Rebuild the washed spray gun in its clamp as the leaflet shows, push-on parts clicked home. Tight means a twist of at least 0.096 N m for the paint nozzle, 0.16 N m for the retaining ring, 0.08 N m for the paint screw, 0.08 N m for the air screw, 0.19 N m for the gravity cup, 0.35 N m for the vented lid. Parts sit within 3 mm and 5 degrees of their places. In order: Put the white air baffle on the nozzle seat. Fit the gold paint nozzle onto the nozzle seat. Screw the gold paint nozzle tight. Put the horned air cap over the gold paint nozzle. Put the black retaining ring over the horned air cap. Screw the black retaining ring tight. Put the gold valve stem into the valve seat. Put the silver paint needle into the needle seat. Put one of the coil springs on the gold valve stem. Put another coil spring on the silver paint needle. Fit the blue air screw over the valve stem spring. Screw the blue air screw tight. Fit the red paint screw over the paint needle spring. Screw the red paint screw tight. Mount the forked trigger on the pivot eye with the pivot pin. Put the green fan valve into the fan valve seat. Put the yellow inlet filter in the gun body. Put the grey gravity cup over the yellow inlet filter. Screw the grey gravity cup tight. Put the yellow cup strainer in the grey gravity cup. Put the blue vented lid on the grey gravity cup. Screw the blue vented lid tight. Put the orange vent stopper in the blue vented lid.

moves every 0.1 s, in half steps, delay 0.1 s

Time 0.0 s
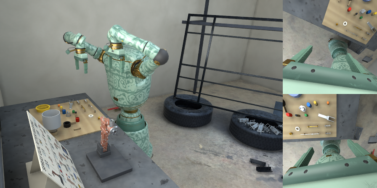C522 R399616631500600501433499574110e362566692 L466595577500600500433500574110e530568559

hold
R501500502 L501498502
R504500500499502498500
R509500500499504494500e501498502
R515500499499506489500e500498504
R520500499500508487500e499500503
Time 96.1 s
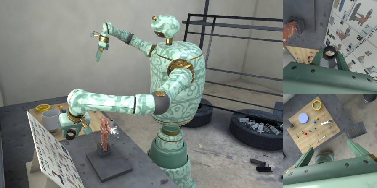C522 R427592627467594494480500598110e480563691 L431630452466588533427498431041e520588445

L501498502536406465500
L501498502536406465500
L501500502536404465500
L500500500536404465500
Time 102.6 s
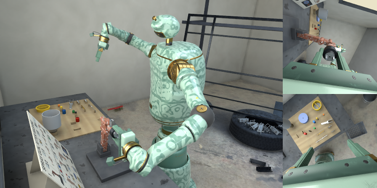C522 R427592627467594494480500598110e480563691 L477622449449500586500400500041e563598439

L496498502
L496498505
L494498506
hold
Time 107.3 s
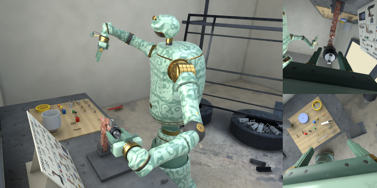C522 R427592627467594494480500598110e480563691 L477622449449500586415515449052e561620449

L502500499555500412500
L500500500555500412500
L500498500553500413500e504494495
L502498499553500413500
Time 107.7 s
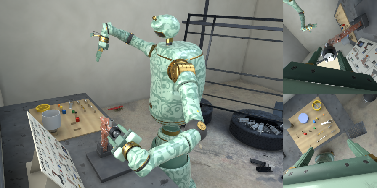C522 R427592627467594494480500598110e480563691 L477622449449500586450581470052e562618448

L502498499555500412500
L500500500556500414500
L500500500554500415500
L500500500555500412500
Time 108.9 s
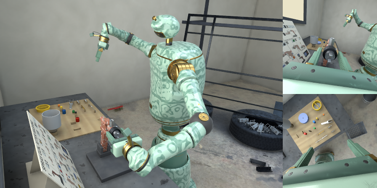C522 R427592627467594494480500598110e480563691 L477622449449500586584481550052e564606442

L500498500554500415500
L503498501555500412500
L503498501555500412500
L500498500555500412500
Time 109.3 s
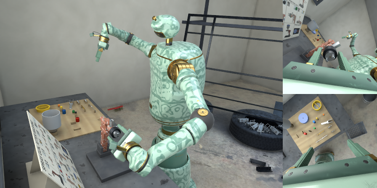C522 R427592627467594494480500598110e480563691 L477622449449500586548417528052e563600440

L500498500553500413500
L500498500550500419460
L501500502533500451460
L500498500506500490460
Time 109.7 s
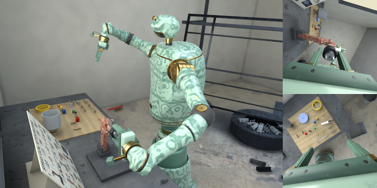C522 R427592627467594494480500598110e480563691 L477622449449500586489401493041e562597439

L501498502479500534500
L501498502458500570500e506518506
L501498502449500584500
L501500502447500587500
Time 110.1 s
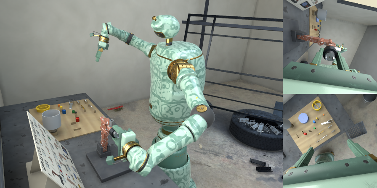C522 R427592627467594494480500598110e480563691 L477622449449500586521403513041e563600440

L501500502446500585500
L501500502448500585500
L501500502447502587500
L501500502447502587500
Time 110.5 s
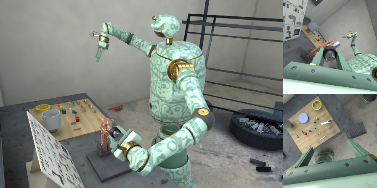C522 R427592627467594494480500598110e480563691 L477621449449500586573447544041e564604441

L501500502448500585500e501530511
L501500502448500585500
L499500503447500587500
L499500503447500587500
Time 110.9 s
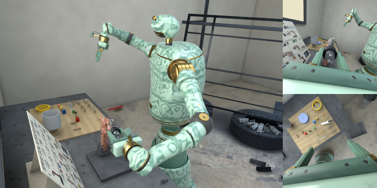C522 R427593627467594494480500598110e480563691 L477621449449500586584522550041e564610443

L499500503446500585500
L499500503446500585500
L499500503446500585500
L499500503446500585500
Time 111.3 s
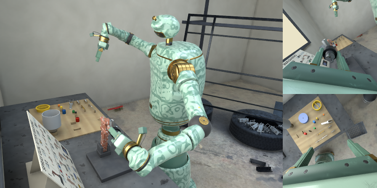C522 R427592627467594494480500598110e480563691 L477621449449500586546584528041e563614445

L499500503447500587500
L499500503447500587500e490524512
L499500503446500585500
L499500503446500585500
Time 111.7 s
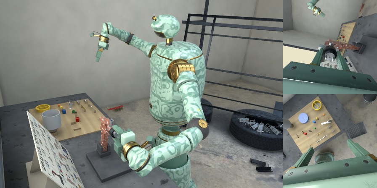C522 R427592627467594494480500598110e480563691 L477621449449500586482598489041e562618447

L499500503447500587500
L499500503447500587500
L499500503448500585500
L497500504448500586500
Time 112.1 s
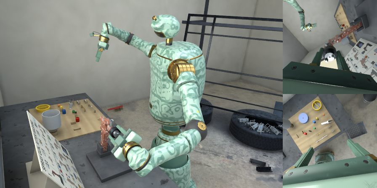C522 R427592627467594494480500598110e480563691 L477621449448500586429556457041e561620449

L498500505447500587500
L500500504446500585500e493514508
L500500504446502585500
L498500505450500581500
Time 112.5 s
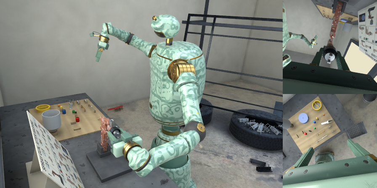C522 R427592627467594494480500598110e480563691 L477621449448500586416482449041e560622450

L498500505468500551500
hold
hold
hold
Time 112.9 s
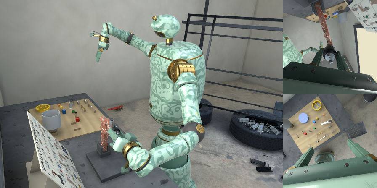C522 R427592627467594494480500598110e480563691 L477621449448500586427448456041e560622450

L500500504501502497511
L500500504505502493500
L500500504523500463500
L500498500542500430500
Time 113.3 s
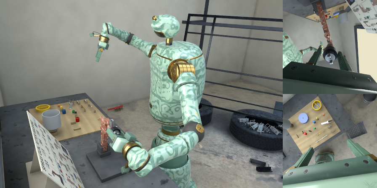C522 R427593627467594494480500598110e480563691 L477622450449500586421461452052e560622450

L500498500552500418500e500496496
L500500500554500415500
L500500500553502413500
L502498499554502415500
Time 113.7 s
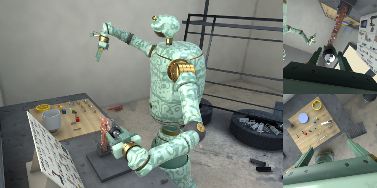C522 R427592627467594494480500598110e480563691 L477622450449500586419535452052e561620449

L502498499554500415500
L500500500553500413500e505496497
L500500500553500413500
L500498500552500415500
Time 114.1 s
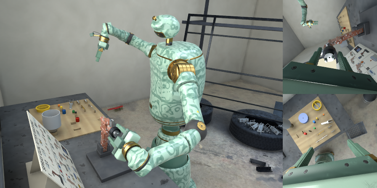C522 R427593627467594494480500598110e480563691 L477622449449500586464591479052e561619448

L502498499552500415500
L502500499553500413500
L502500499553500413500
L500500500552500415500
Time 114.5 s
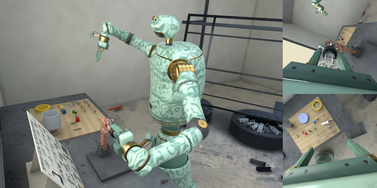C522 R427592627466594494480500598110e480563691 L477622449449500586528594517052e563615446

L500498500554500415500
L502500499553500413500e503486494
L503500501553500413500
L501498502552500415500
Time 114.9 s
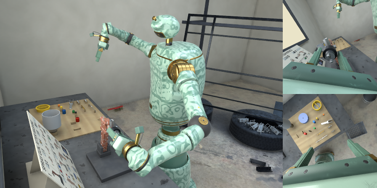C522 R427592627467594494480500598110e480563691 L477622449449500586577544546052e564611444

L500498500554500415500
L502498499554500415500
L502500499552500415500
L500500500552500415500
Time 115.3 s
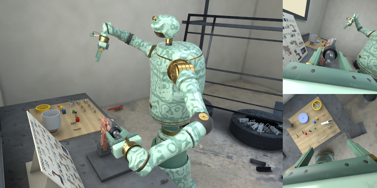C522 R427592627467594494480500598110e480563691 L477622449449500586582468549052e564606442

L500498500552500415500
L501498502554500415500
L503498501554500415500
L502498499552500415500
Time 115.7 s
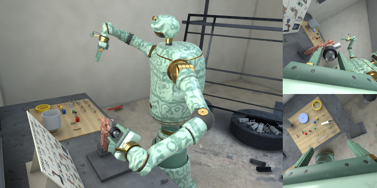C522 R427592627467594494480500598110e480563691 L477622450449500586540411523052e563600440

L500498500554500415500
L500498500551500421460
L500500500530500450460
L500498500506500490460
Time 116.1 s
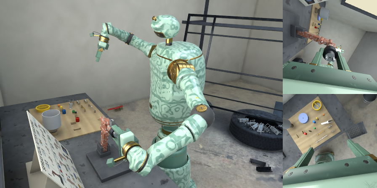C522 R427592627467594494480500598110e480563691 L477622450449500586486401491041e563597439

L500498500478500535500
L501498502455500569500e506518506
L501500502448500585500
L501500502447500587500
